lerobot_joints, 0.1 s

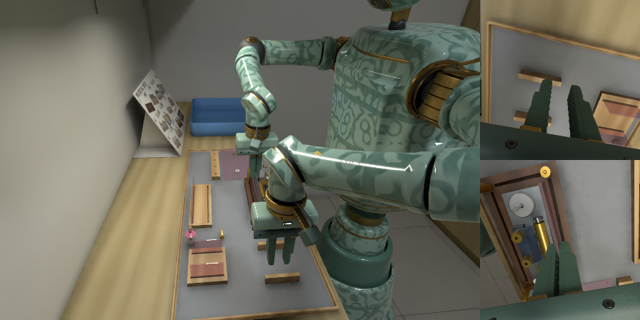R joints 98 9 -106 101 115 -88 28, 394 17 131, 0 0 -100, 100 0 0, 2. L joints 106 68 -116 119 110 -88 -14, 397 328 135, -1 1 -100, 100 -1 -1, 20. Torso joints 339. Base. Camera 528 703 570, -11 -86 -49, -99 11 3
{"right_j1.pos": 98.4, "right_j2.pos": 8.7, "right_j3.pos": -106.0, "right_j4.pos": 101.0, "right_j5.pos": 114.5, "right_j6.pos": -88.1, "right_j7.pos": 27.9, "right_grip.pos": 2, "left_j1.pos": 106.5, "left_j2.pos": 68.3, "left_j3.pos": -116.2, "left_j4.pos": 119.4, "left_j5.pos": 110.3, "left_j6.pos": -87.7, "left_j7.pos": -13.7, "left_grip.pos": 18, "t1.pos": 338.5, "forward.pos": 0.0, "left.pos": 0.0, "turn_left.pos": 0.0}

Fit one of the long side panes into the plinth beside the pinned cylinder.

{"right_j1.pos": 97.6, "right_j2.pos": 8.5, "right_j3.pos": -106.3, "right_j4.pos": 100.5, "right_j5.pos": 113.6, "right_j6.pos": -87.8, "right_j7.pos": 27.6, "right_grip.pos": 0, "left_j1.pos": 106.5, "left_j2.pos": 68.3, "left_j3.pos": -116.2, "left_j4.pos": 119.4, "left_j5.pos": 110.3, "left_j6.pos": -87.7, "left_j7.pos": -13.7, "left_grip.pos": 18, "t1.pos": 338.5, "forward.pos": -0.1, "left.pos": 0.1, "turn_left.pos": 0.0}
